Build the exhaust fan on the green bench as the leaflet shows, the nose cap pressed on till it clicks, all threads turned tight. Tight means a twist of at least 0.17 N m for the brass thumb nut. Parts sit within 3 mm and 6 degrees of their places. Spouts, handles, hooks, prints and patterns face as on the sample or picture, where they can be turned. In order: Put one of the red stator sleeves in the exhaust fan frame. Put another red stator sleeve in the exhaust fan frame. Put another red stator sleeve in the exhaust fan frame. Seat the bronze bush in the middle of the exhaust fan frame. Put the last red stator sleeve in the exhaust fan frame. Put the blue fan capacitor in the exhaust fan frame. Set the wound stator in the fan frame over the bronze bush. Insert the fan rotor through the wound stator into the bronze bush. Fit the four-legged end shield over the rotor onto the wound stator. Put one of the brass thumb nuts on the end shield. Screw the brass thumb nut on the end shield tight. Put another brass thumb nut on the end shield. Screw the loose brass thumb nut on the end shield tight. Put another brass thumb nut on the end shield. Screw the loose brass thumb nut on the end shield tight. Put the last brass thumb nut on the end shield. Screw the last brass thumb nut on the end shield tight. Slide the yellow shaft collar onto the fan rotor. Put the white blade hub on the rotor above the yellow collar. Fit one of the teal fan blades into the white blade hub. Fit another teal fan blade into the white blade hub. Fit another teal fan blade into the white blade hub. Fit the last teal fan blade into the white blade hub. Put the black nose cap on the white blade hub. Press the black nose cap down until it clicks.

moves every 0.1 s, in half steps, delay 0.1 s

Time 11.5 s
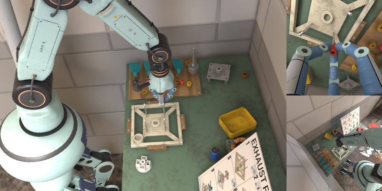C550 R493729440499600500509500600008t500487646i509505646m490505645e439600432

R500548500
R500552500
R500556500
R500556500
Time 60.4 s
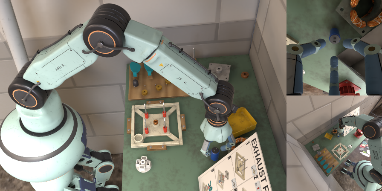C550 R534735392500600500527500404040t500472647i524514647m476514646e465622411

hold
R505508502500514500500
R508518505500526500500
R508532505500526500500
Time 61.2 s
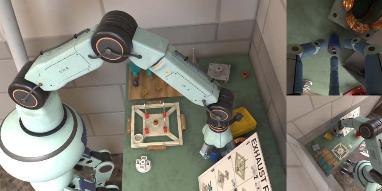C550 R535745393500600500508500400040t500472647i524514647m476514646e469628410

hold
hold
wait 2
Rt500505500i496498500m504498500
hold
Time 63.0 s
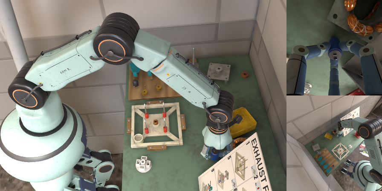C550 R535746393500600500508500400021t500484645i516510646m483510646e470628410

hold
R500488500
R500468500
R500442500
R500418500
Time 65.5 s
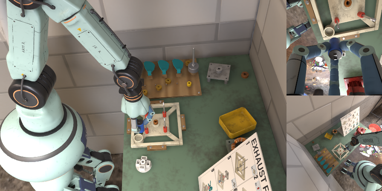C550 R470729413500600500578500437021t500484645i516510646m483510646e426593424

R496538501
R500516500
hold
hold
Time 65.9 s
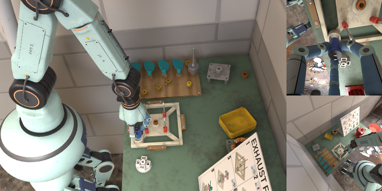C550 R468736414499600500578500438021t500484645i516510646m483510646e431595423

hold
R500502500501498497500
R500504500501496497500
R500506500502494499500
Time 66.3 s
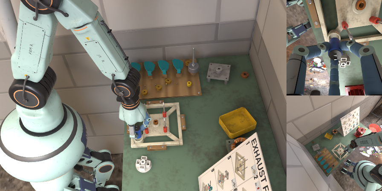C550 R468736414500600500579500439021t500484645i516510646m483510646e432595423

R499508503502492499500
R499510503501492497500
R499508503501494497500t500526484i465480471m536481471
R498508501500496500500
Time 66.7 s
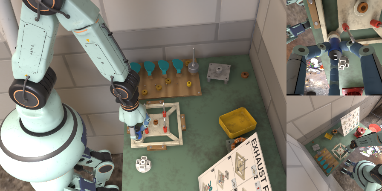C550 R468738414502600501582499443021t500484645i516510646m483510646e433596422

R500510500500498500500
R500510500
R500510500
R500510500
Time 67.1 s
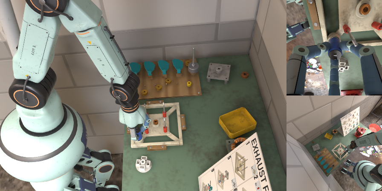C550 R468740414502600501583500444021t500484645i516510646m483510646e436597422

R500508500
R500510500
R501512502
R501514502
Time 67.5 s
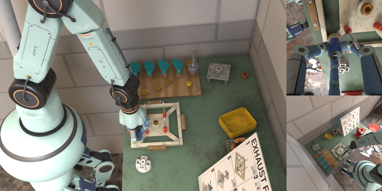C550 R468742414502600501583499444021t500484645i516510646m483510645e437598422

R500514500
R500514500
R501514502
R501514502
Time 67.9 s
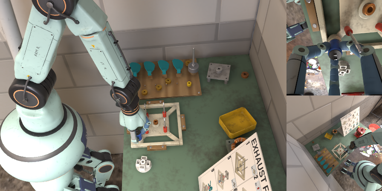C550 R468744414502600501583499444021t500484645i516510646m483510645e439599421

R500516500
R500520500t500527483i466480472m534480473
R503522501
hold
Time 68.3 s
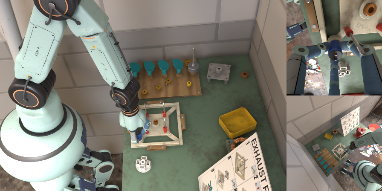C550 R468745414502600501583499444020t500484645i516510645m483510644e440599421

R503518501
R501514502
R501510502
R503508501
R502504499
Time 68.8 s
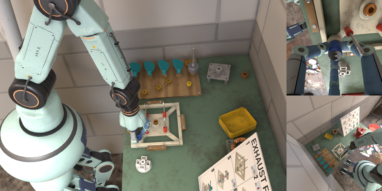C550 R468744414502600501583499444020t500484645i516510645m483510645e440599421

R500502500
hold
hold
R501502502t500515493i481489489m519489490
R501500502t500500501i499500500m501500500
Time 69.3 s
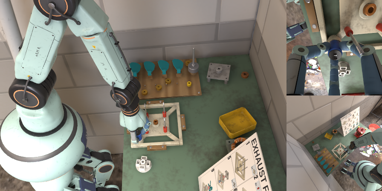C550 R468744414502600501583499444021t500484645i516510645m483510645e439599421

R500498500t500498500i502501500m499501500
R500498500t500496500i503502500m497502500
Rt500496499i503502499m497502499
hold
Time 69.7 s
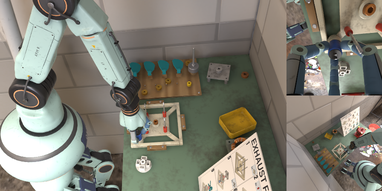C550 R468744414502600501583499444028t500479645i519512646m480512645e439599421

Rt500497500i502501500m499501500
Rt500496501i502501501m499501501
R500498500i502501501m498501501
R500486500t500497501i502501501
R500472500m499500501
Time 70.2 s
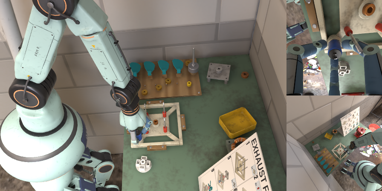C550 R468743414502600501583500444035t500475646i522513646m478513646e438598422

R500462500m499500501
R500460500t500499500
R500474500i501500500
R500490500
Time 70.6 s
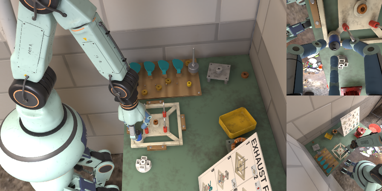C550 R468735414502600501583499444037t500473646i523514646m477513647e430594423

hold
hold
R498480501t500494500i505503500m495503500
R502454499500496500500t500482500i516509500m484509500
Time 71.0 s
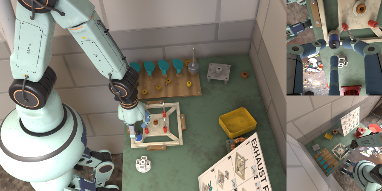C550 R468733414502600502583500444040t500472646i524514646m476514647e427593423

R519436495500486500500t500471500i525515500m475515500
R541426490500472500500t500467500i529517500m471517500
R567430485498458501500
R583438481498450501500
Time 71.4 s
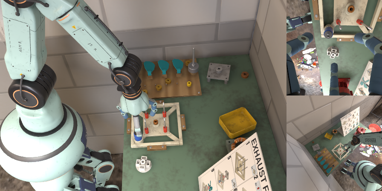C550 R477718412502600501592499462106t500438647i552530647m448530647e419590424

R586444479498442501500m495503499
R585448480500438500500i502501500
R579452482500438500500
R574456482498438501500
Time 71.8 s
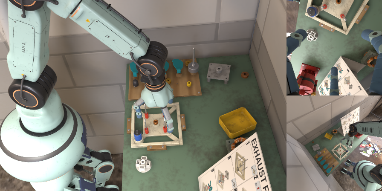C550 R495707408500600502600500506116t500434647i557533647m443533647e426593423

R574456482497436499500
R574458482499436498500
R573462483500438500500
R573462483498438501500
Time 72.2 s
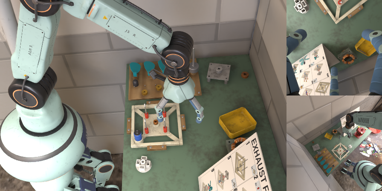C550 R511697404499600502586500551116t500434647i557533647m443533647e435597420

R574462482497438499500
R575464484499438498500
R577464483499438498500
R581464482499436498500
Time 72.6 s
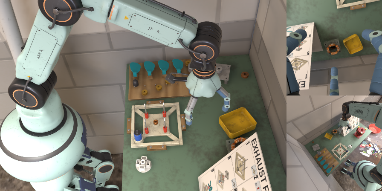C550 R528689400499600501552500585116t500434647i557533647m443533647e446603417

R586464479499438498500
R590464478499440498500
R590474478499446498500
R586486479499454498500
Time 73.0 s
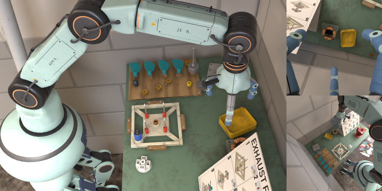C550 R547682395499600500510500599116t500434647i557533647m443533647e462618413

R569516484499466498500
R544562492499476498500
R522592496499486498500
R508604499
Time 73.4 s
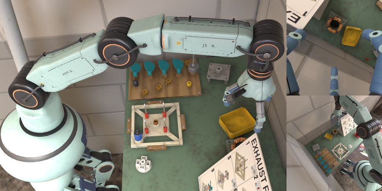C550 R557688393501600497490503599117t500433645i557533647m443533647e471631411

R507646497t500501502
R516510492501500502500t500505504i499499500m501499500
R518504486510500503500t500511506
R509502484t500514507
